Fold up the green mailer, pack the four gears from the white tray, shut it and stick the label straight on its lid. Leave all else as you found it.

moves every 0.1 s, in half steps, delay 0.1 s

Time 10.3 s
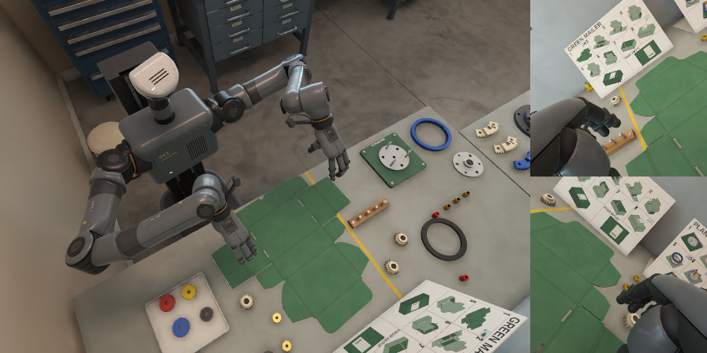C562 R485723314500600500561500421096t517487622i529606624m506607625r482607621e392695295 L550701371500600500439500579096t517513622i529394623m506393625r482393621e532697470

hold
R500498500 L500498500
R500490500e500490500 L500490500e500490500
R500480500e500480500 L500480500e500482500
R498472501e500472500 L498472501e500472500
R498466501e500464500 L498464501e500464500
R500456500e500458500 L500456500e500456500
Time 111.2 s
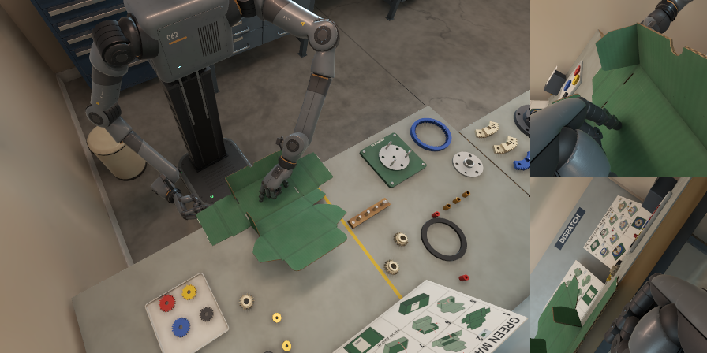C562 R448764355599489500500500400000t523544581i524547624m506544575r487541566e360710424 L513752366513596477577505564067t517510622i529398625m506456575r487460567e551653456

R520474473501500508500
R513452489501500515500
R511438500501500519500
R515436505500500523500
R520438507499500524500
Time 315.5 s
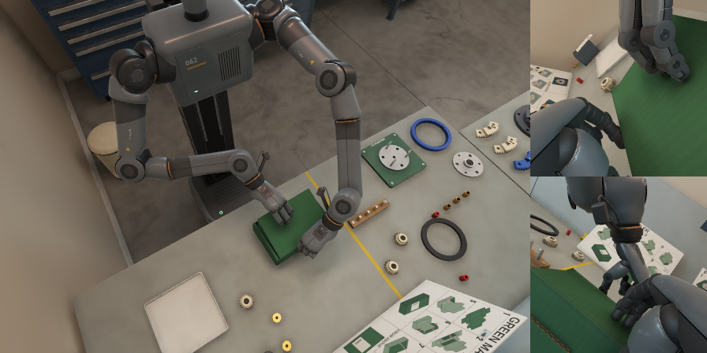C562 R518730339526595482562470428048t517513624i526577625m506579624r485574621e400705367 L541740312505599489575504566019t518479624i526430625m506456575r487460567e553649407

R496498506513506518500t500496500i500502500m500501500r500502500 Li500499500
R498498505509504512500i500503500m500501500r500503500
R499498503t500499500
hold
hold
R495508504509502512500t500499500i500501500m500501500r500501500
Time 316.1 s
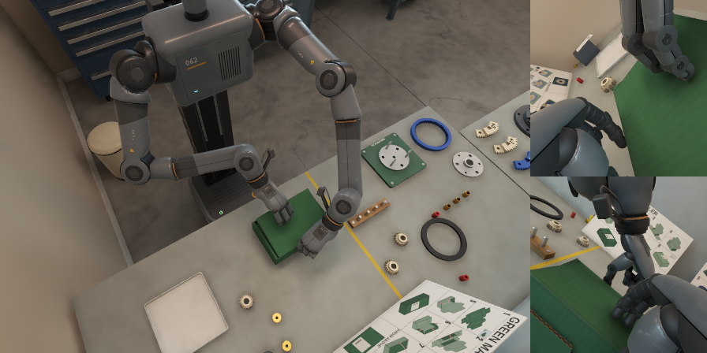C562 R517729341516598489562482424055t517509624i527580624m506582624r485577621e405703365 L541740312505599489575504566020t517479624i526428625m506456575r487460567e553649407

R493518509519502521500
R493524509522502524500
R496524506521500522500
R498514505514500514500m500498500
R499504503
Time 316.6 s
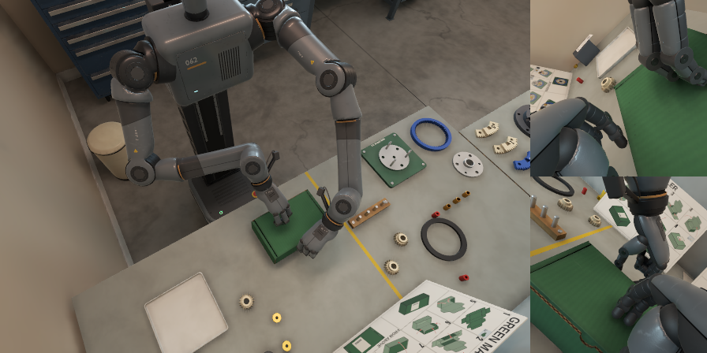C562 R516734343500600504563503422057t517509624i527581624m506584624r485578621e411703363 L541740312505599489575504566020t517479624i526428625m506456575r487460567e553649407

R498502501501500502500m500498500
Rm500498500
R500498500 L500496500
R500480500t500501500 L501480497e507494502
R500458500 L503460492e508484505
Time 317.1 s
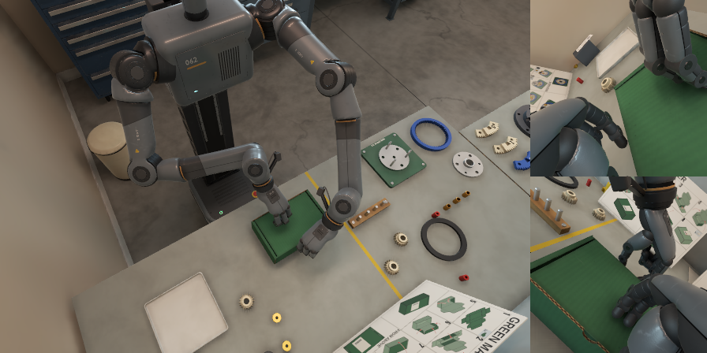C562 R515734343498600506563506422056t517509624i527581624m506582624r485578621e412703363 L541740312505599489575504566020t517479624i526428625m506456575r487460567e553649407

R500446500i500502500m500502500r500505500 L506448493
R500448500r499506500 L504450494501500502500
R500468500 L503468497
hold
R502500499
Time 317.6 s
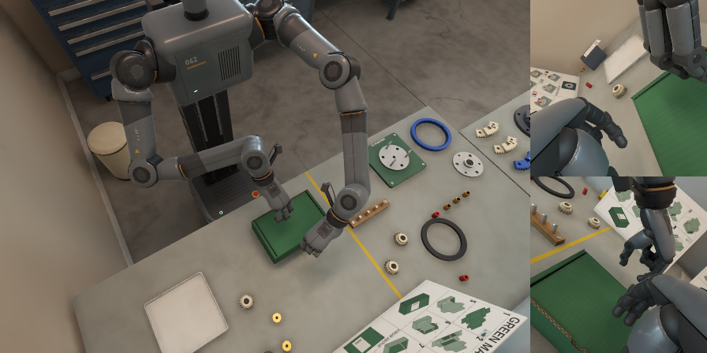C562 R515723343498600506563506422057t517509624i527583624m506583624r484583621e414701361 L542729310504599489575504566020t517479624i526428625m506456575r487460567e555643408

hold
hold
hold
Ri500502501m500501501
Rt500495500i501507501m500504501r501494499
Rt500487500i501511501m500512501r502473488
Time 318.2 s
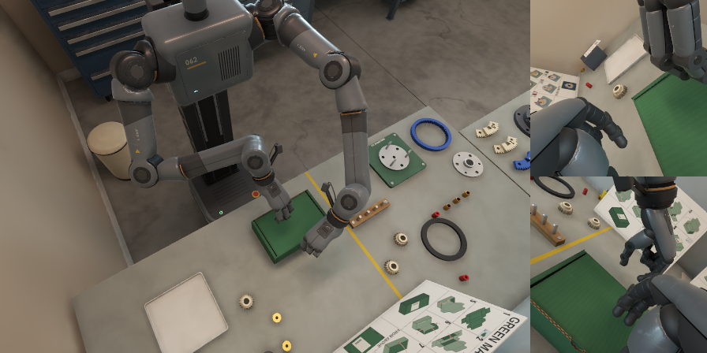C562 R515723343498600506563506422058t517509624i527584625m506583624r484584621e414701361 L542729310504599489575504566020t517479624i526428625m506456575r487460567e555643408

Rt500481499i502518499m500518500r503462470
Rt500483498i502516498m500519500r502466456
Rm500512499r501483460
Rr500495476
hold
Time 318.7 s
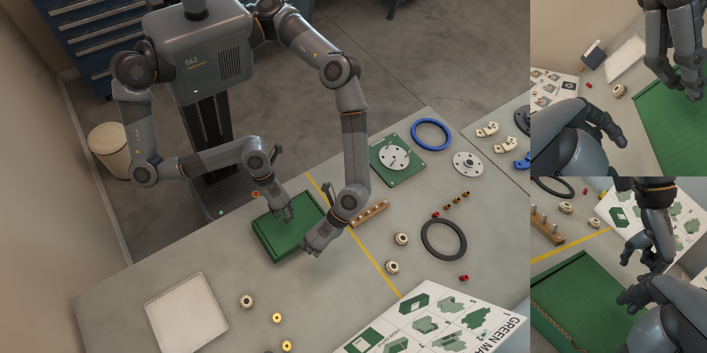C562 R515723343498600506563506422096t517489622i529605624m506605625r487541577e414701361 L542729310504599489575504566020t517479624i526428625m506456575r487460567e555643408

Rr500500497
R492496495496494501500t500502500i500499500m500499500 L508484516
R479492484488482507500t500507502i500497501m500496501r500500498 L524456545500502500500
R470490477481472512500t500503501m500498500r500500499 L533432564500504500500
R467488476479470512500i500501500e461472470 L534424571
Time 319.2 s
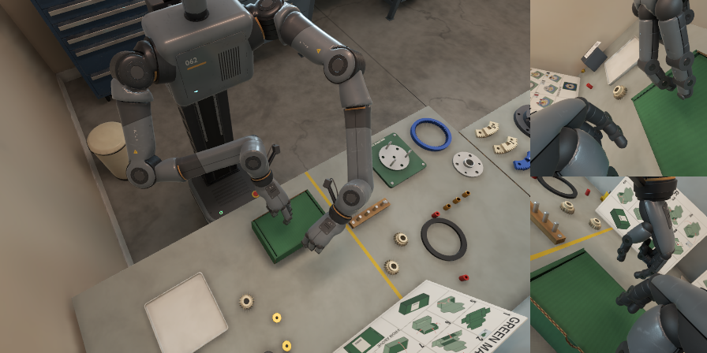C562 R513723341495600502567504426096t517489622i529602625m506605625r487540567e412699359 L544725314504599489575504566020t517479624i526428625m506456575r487460567e558638411

R465488475479470512500t500500501i500501500 L531422570503502501500
R464490473479470512500t500499500m500499500 L529420564
R466490472481470512500t500501500m500499500 L529418559e527448569
R466490472481470512500t500507502i500497501m500496501r500500499 L527416558e526460574
R467490474478470510500t500502501i500499500m500498500r500500501 L522434545e518474557
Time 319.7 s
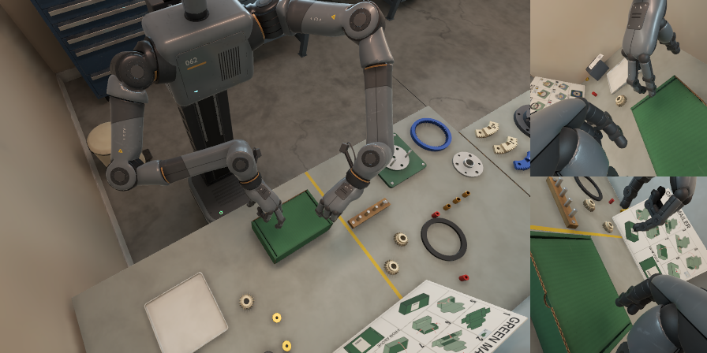C562 R504720334487597479585500447095t517491623i529601625m506604625r487540566e401692353 L553703331504599489577504564020t517479624i526428625m506456575r487460567e568620430

R465492475478470510500t500505501i500499500m500497500r500500501 L511468524
R464492473481470512500t500513502i500495501m500493500r500500498
R463492471481470512500t500500499i500501499m500497500r500501500
R465492471479472512500t500498499i500503498m500498500r500500501
R465492475479472512500i501505497
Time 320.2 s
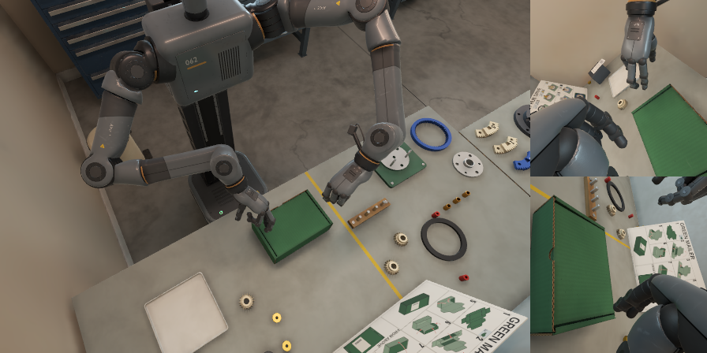C562 R495717326486589457596502473076t517502625i528593627m506597625r487540565e389683351 L556695337504599489577504564020t517479624i526428625m506456575r487460567e571617437

R465490475479470512500t500499499m500498499
R463490476479470512500 L501498502
R461490472479470512500t500502500i500498499m500497500
R463492471481470512500t500508501i500496501m500496500r500500498
R463492471481470512500t500517501i499491501m500491500r500500497
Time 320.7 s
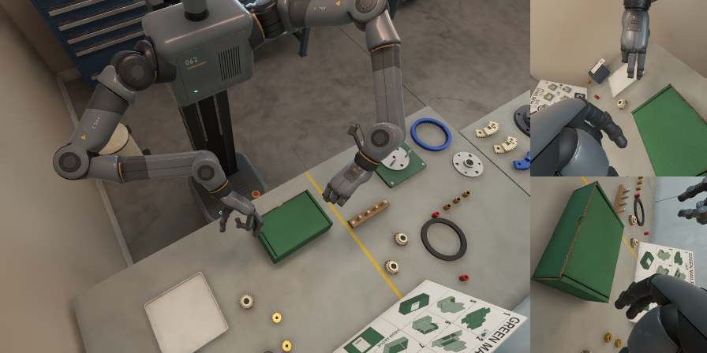C562 R485714318491577437599511499081t517498624i528596624m506595624r487540567e376673351 L556695337504599490577504564020t517479624i526428625m506456575r487460567e571617437

R462492474479472512500t500502500i500498500m500499500r500500499
R462492474479472512500t500508500i500494500m500495500r500500499
R464492473481470512500t500494499i500501499m500502500r500500502
R461492470480470510500i500501500m500499500
R457492467478470510500t500495499i500501500m500501500
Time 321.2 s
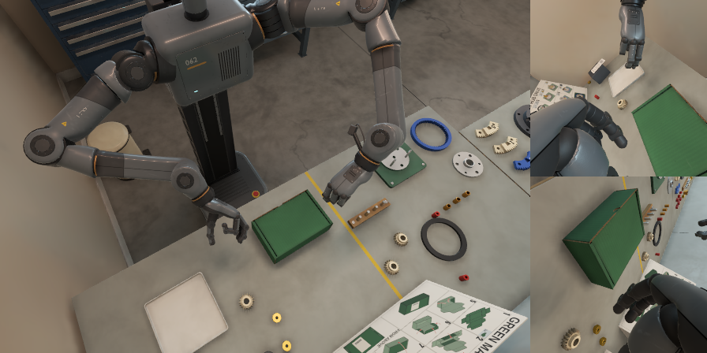C562 R476711310503563422594524523063t517509624i527589625m506589624r487540565e366659354 L556695337504599490577504564020t517479624i526428625m506456575r487460567e571617437

R451492463480472514500t500501500i500498500m500498500
R445494457481474518500t500510500i500494500m500495500r500500498
R438494449483478522500t500503500i500497500m500497500r500501500
R430496441485480527500t500508500i500496500m500495500r500500499
R426496434484482530500t500498500i500498500m500499500r500500501
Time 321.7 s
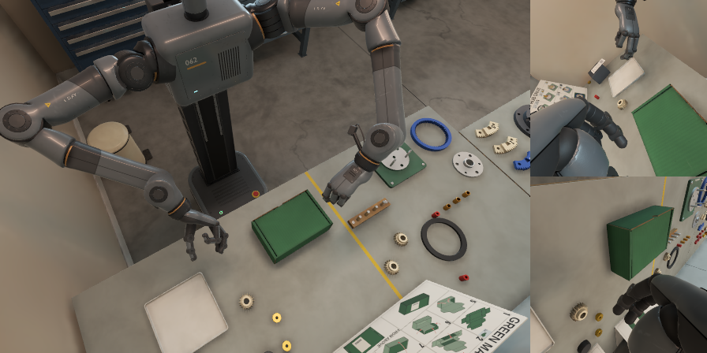C562 R462709300516549414581543540059t517510624i527586625m506586624r487540566e359643359 L556695337504599490577504564020t517479624i526428625m506456575r487460567e571617437

R421498434484482530500
R419498435484484530500t500499500m500499500
R419496435484484532500i500499500m500499500
R419498435484482532500t500500499
R418498431484482532500t500508500i500495500m500496500r500500499
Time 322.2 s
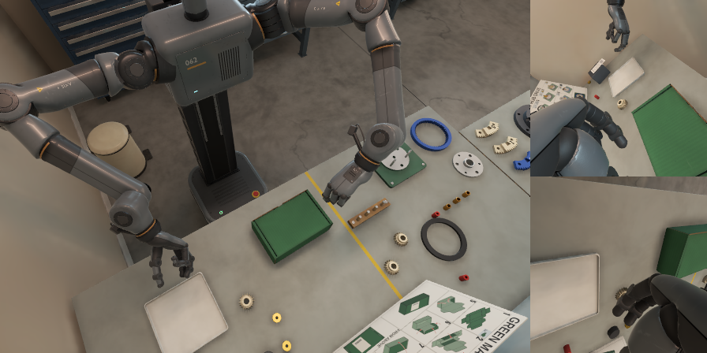C562 R441708282518541410559568543057t517510624i527584625m506584624r487540567e357632362 L556695337504599490577504564020t517479624i526428625m506456575r487460567e571617437

R418498431484482530500t500501500i500498500m500498500r500500501
R418498433484482530500t500507500i500497500m500497500r500500499
R418496433484482532500t501515498i499492499m500492499r500500497
R418496433484482532500t500502500i500498500m500499500r500500499
R420498432484482532500t500508499i500494499m500494499r500500499
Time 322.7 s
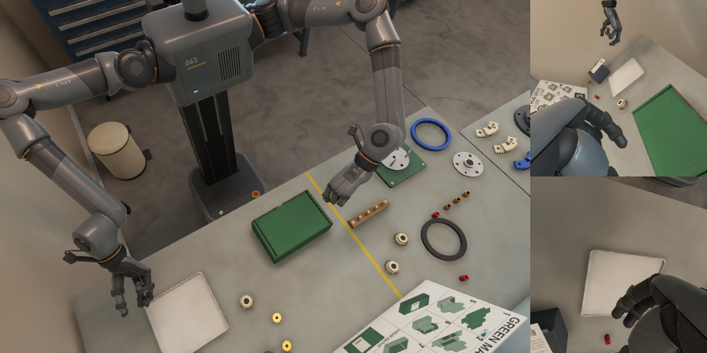C562 R420707263523533408530587539044t517518623i526579625m506579624r487540565e357630363 L556695337504599490577504564020t517479624i526428625m506456575r487460567e571617437

R427498434484482530500t499494501i500501501m500501501r500500502
R437500432482482531500t500499500i500499500
R453502432482482531500t500496500m500500501
R474506433484482532500t500501500m500499500
R498506432484482532500t500507499i500496500m500496499r500500499e534534461
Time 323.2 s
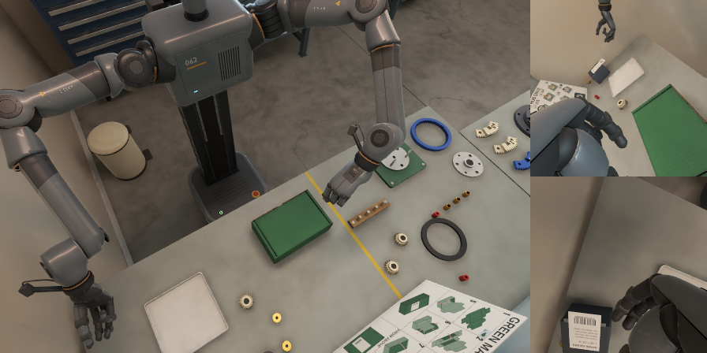C562 R402707245530526408499596527040t517519623i526576625m506577625r487540566e360635359 L556695337504599490577504564020t517479624i526428625m506456575r487460567e571617437

R508506448488486524500t500501500i500498500r500500501
R509502473492494512500t500505500i500497500m500496499r500500499
Rt500497500i500499500m500499500r500500501
Rt500498500
hold
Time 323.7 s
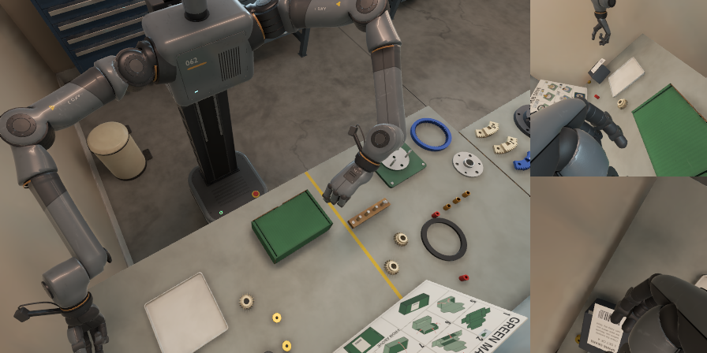C562 R402709234535523409480596517032t517523623i526573624m506572624r487540566e365641352 L556695337504599490577504564020t517479624i526428625m506456575r487460567e571617437

Ri500501500
hold
R500508500e500508500 L500508500e501510502
R501522502e500522500 L500522500e501524502
R501536502e500536500 L501536502e500536500
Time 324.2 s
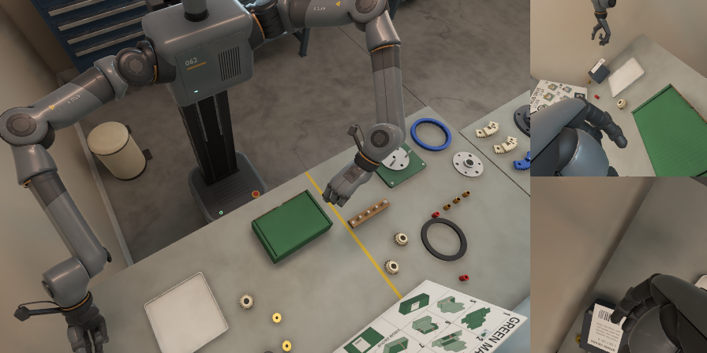C562 R402709234535523409480597517036t517521623i526573625m506573624r487540567e365641352 L556695337504599490577504564020t517479624i526428625m506456575r487460567e571617437

R500546500e502544499 L500546500e500544500
R500556500e501552497 L500558500e502550499
R500548500e502546499 L500550500e502546499
R500540500e500540500 L500538500e500540500
R500536500e500540500 L500536500e500540500
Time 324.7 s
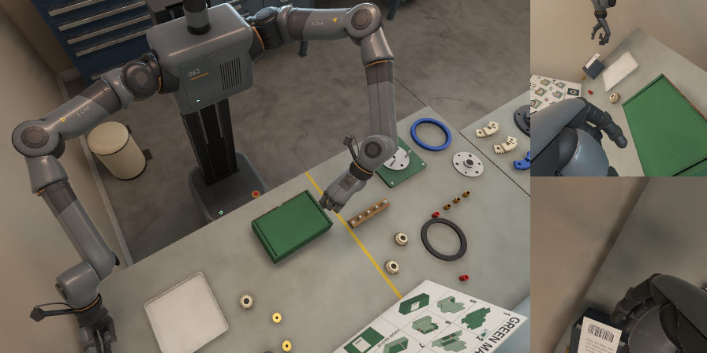C562 R402722234535523409480597517036t517521623i526573625m506573624r487540567e365653352 L556708337504599490577503564020t517479624i526428625m506456575r487460567e571629437

R499542503e500542500 L499540503e500542500
R500542500e500542500 L500542500e500542500
R500540500e500542500 L500540500e500540500
R500536500e500538500 L500536500e500538500
R500526500e499532503 L500526500e499532503
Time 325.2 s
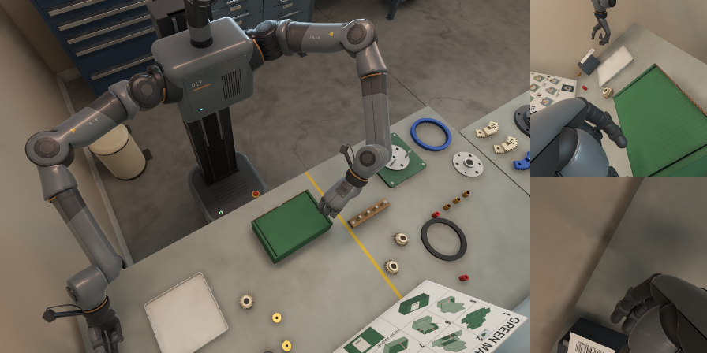C562 R402732234535523409480597517036t517521623i526573625m506573624r487540567e365664352 L556719337504599490577504564020t517479624i526428625m506456575r487460567e571640437

Re498520501 L500512500e498520501
Le498504501
hold
hold
hold
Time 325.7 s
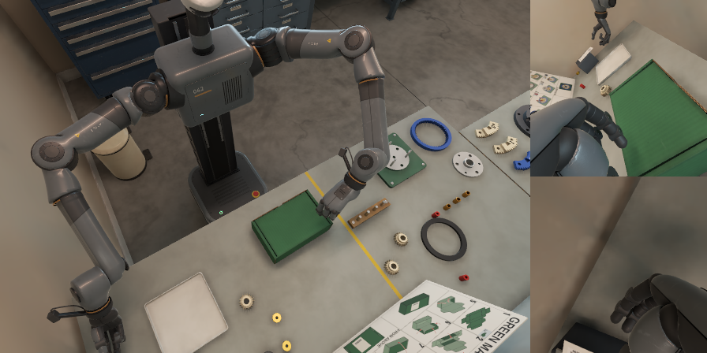C562 R402735234535523409480597517036t517521623i526573625m506573624r487540567e365668353 L556722337504599490577504564020t517479624i526428625m506456575r487460567e571644437

R506506489t500501500i500498500m500499500
R512508476t500502500i500499500r500500499
R515508471t501506500i500497500m500498500r500500498
R513506472t500503500i500496500m500496500r500500499
R513506473t500503500i500496500r500500501
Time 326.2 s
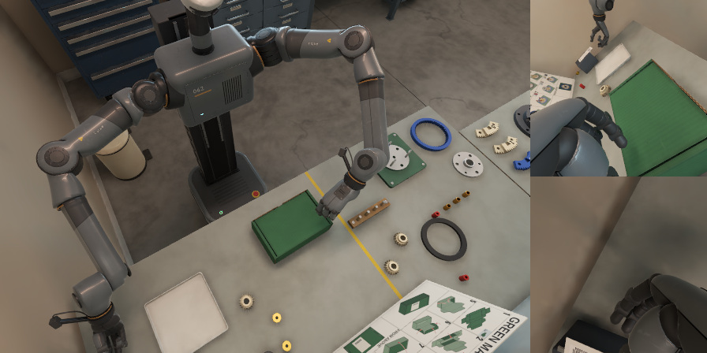C562 R404737230535523409480597517032t517523623i526572624m506572624r487540566e369671350 L556722337504599490577504564020t517479624i526428625m506456575r487460567e571644437

R511504474t500503500i500496500m500496500r500500501
R511502474i500496500m500496500
R510500475i500496500m500496500
R508500477t500499500i500501500m500501500
R507500480t500503500i500498500m500499500r500500499
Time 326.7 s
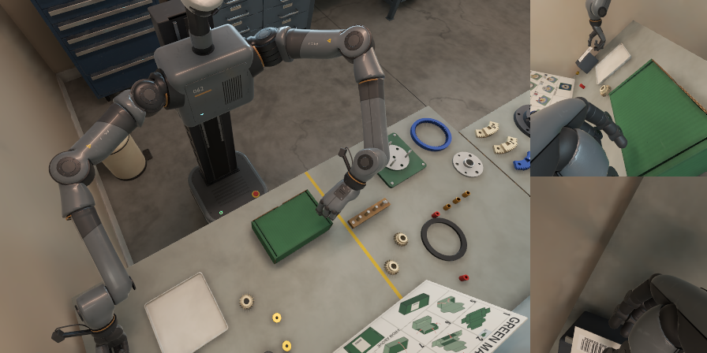C562 R407738223535523409480597517021t517527623i525565625m506565624r487540567e376676345 L556722337504599490577504564020t517479624i526428625m506456575r487460567e571644437

R504500488t499500500i500499500r500500501
Ri500499500m500499500r500500501
R500500500t500504499i500498499m500498499r500500499
R501500502t500504500i500497500m500497500r500500499
Ri500496501m500496501
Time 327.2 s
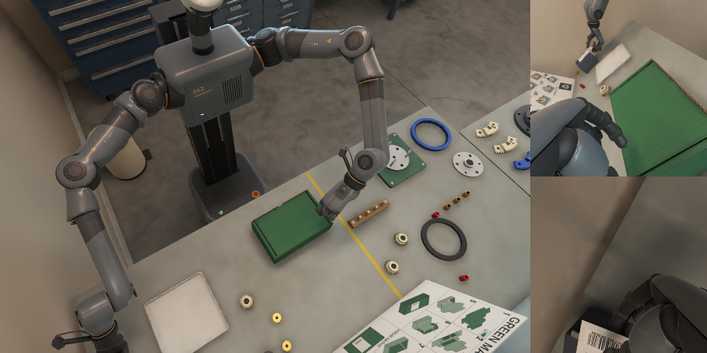C562 R408738220535523409480597517019t517528623i525564624m506565624r487540567e379677343 L556722337504599490577504564020t517479624i526428625m506456575r487460567e571644437

Rt500502501i500497501r500500501
Rt500503501i500495500m500496500
Rt500503501i499493500m500494500
Rt500505500
Rt500506500i499494500m500495500
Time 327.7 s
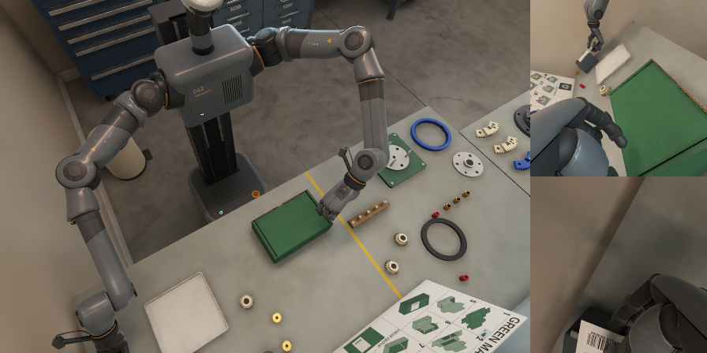C562 R408738220535523409480597517008t517534624i524558625m506558625r487540567e379677343 L556722337504599490577504564020t517479624i526428625m506456575r487460567e571644437

Rt500506499i500496499m500495499
Rt500506500m500496500
Rt500504498i500496498m500499499r500500499
Rt501507497i500494498m500499498r500500497
R500498500t501510496i499492497m500497498
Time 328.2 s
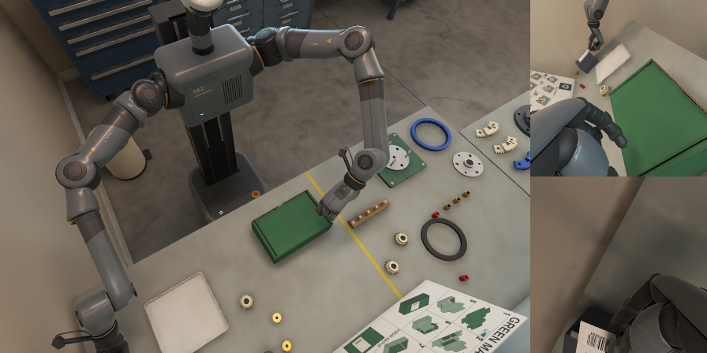C562 R408738220535523409480597517000t517539624i524554625m506552624r487540567e379677343 L556722337504599490577504564020t517479624i526428625m506456575r487460567e571644437

R500496500r500500497
R500490500t501509497r500500497
R500482500r500500497
R499476503r500500497
R499472503t501509497r500500497
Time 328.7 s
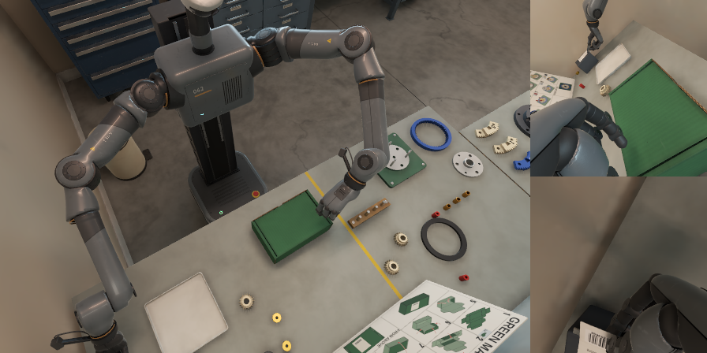C562 R408736220535523409480597517000t517540623i524552625m506550623r487540562e379677343 L556722337504599490577504564020t517479624i526428625m506456575r487460567e571644437

R497470503
R497468503t502509497m500497498r500501497
R493466505
R490464508502500499500
R484460515r500501499
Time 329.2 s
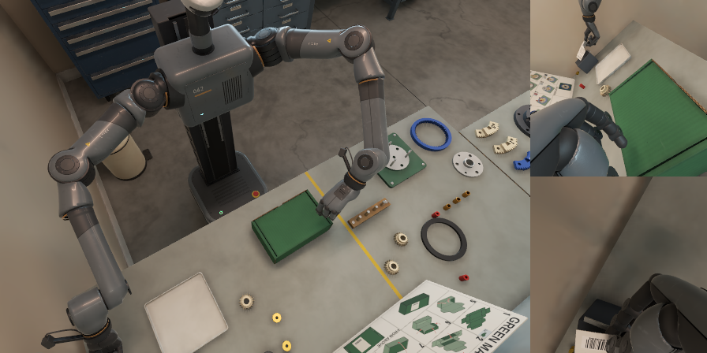C562 R407728221535523409480597517000t516540623i524551624m506551623r487541558e376673345 L556722337504599490577504564020t517479624i526428625m506456575r487460567e571644437

R484458515500500500500t502507498i500496499
R489472511t502506498i500497499m500498499
Rr500501500
hold
R499502498
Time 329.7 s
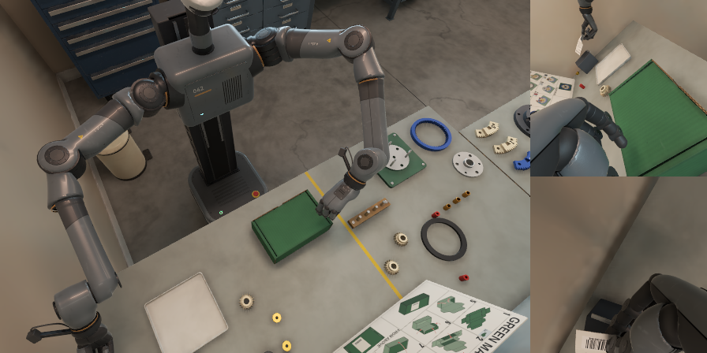C562 R404720224534523409480597517000t517540623i524551624m506551623r486542557e372668348 L556722337504599490577504564020t517479624i526428625m506456575r487460567e571644437

R504500505
R526496529501502497500
R551492553501506497500
R564490566501506497500
R567490569503506497500i500496499m500497498
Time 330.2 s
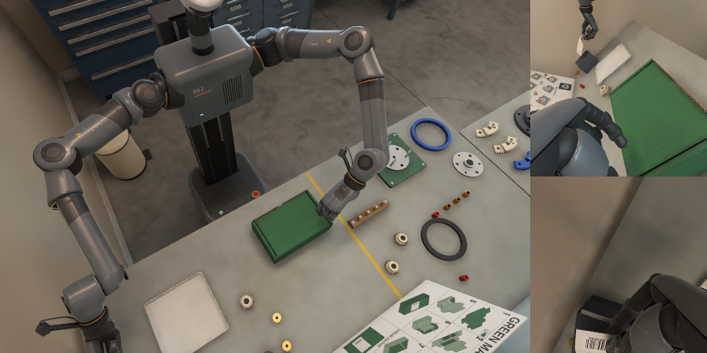C562 R409720229533524409482597518000t517540623i524551624m506551623r486543557e369666350 L556722337504599490577504564020t517479624i526428625m506456575r487460567e571644437

R566490567503506497500t502508498
R564492566504504499500t502509497i500495498m500496498e493480509
R566492565503504497500
R566490565503506497500
R566492567503506497500t501507498i500496499
